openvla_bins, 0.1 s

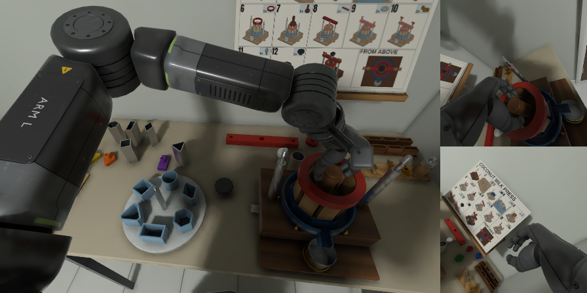R 488 -215 279, -6 47 88, -30 -85 43, 12, tips 14 33 124, 24 60 126, 6 61 125, -10 40 66, -21 39 60. L 239 55 444, 4 69 72, -97 20 -14, 48, tips 15 -15 124, 23 -78 125, 6 -78 125, -10 -41 66, -21 -40 59. Base. Head 18 43. Camera 576, -3 -67 -74

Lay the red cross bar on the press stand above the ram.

128 128 128 128 128 128 32 128 128 128 128 128 128 128 128 128 128 128 128 128 128 128 128 125 125 127 126 124 127 128 128 128 128 128 128 128 128 128 128 128 128 128 128 128 128 128 128 128 128
